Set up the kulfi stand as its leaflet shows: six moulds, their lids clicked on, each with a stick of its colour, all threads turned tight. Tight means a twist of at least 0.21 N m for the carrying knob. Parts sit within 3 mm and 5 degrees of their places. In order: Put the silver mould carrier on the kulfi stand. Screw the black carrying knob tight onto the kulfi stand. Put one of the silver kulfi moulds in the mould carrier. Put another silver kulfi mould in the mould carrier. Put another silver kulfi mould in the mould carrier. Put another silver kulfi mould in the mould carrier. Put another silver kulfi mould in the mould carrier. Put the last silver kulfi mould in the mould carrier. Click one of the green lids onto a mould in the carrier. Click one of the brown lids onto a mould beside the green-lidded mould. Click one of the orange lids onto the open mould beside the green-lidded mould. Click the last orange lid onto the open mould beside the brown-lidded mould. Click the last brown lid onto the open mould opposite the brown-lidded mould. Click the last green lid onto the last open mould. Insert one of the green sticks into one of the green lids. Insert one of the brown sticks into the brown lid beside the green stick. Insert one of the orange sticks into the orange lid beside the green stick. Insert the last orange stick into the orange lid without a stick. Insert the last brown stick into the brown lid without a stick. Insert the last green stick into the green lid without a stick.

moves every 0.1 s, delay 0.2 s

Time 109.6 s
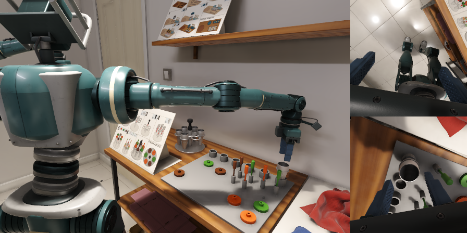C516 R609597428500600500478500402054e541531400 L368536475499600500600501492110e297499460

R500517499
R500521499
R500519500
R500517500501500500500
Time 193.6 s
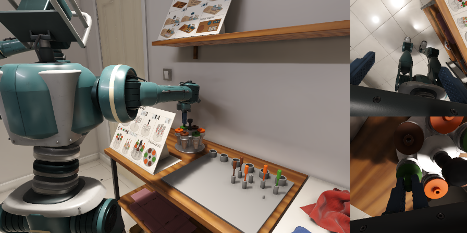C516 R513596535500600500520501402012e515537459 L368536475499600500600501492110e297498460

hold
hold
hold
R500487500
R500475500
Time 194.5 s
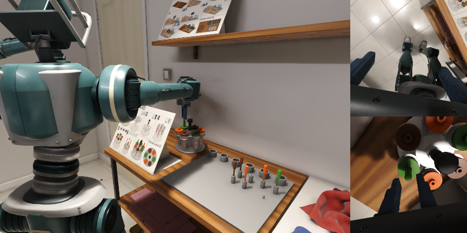C516 R513586534500600501520501402027e516534459 L368536475499600500600501492110e297498460

R526492460
R530497454
R532501451499501500500
R532503451
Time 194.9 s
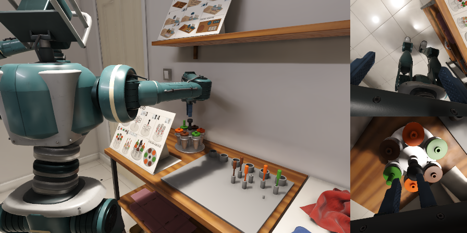C516 R521580521500600501519501402027e526531448 L368536475499600500600501492110e297498460

R532504451499501501500
R532505451
R532505451500501500500
R531505451
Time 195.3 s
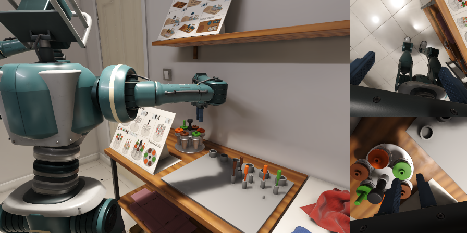C516 R534582500500600501518501402027e537531427 L368536475499600500600501492110e297498460

R531505452499501500500
R532506451
R532506451499501500500
R531506451
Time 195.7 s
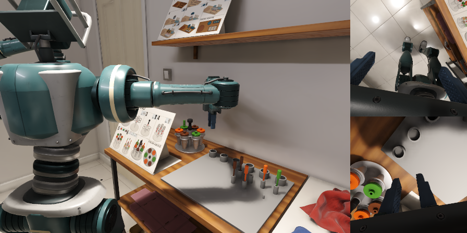C516 R547584478500600501517501401027e541529406 L368536475499600500600501492110e297498460

R531506452500501500500e496495458
R532508452
R531510453500501500500
R529512455
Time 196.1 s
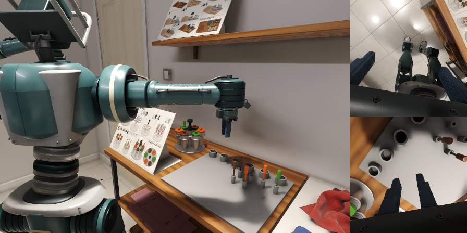C516 R559587457500600500516500401027e539526387 L368536475499600500600501492110e297498460

R522514466
R515514478
R507509490499501500500
R502504496
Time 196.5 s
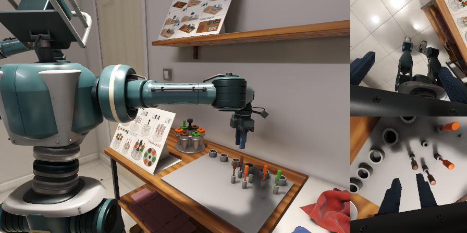C516 R569592440500600500515500401027e536524375 L368536474499600500600501492110e297498460

R500501500500500500500
R500500500
hold
R500501500
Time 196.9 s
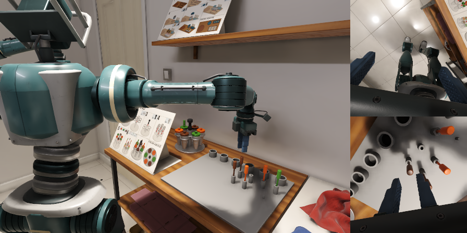C516 R571594439500600500515500401027e535524374 L368536475499600500600501492110e297498460

R500510499501500500500
R501520498502500501500e500505499
R501523498502500501500
R501521499502500501500
